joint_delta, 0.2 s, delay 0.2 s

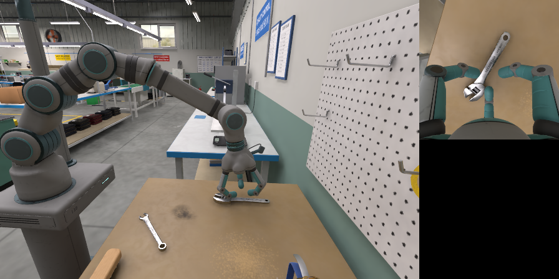R joints -11 32 16 71 -2 51 102, 717 55 38, 18 1 -98, 0 -100 -1, 44, tips 0 -32 161, 28 16 161, -28 16 161. Camera 636 -570 467, -6 94 -34, 100 7 1

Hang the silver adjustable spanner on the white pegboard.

R499496501505500502501499t500500500i500500500m500500500
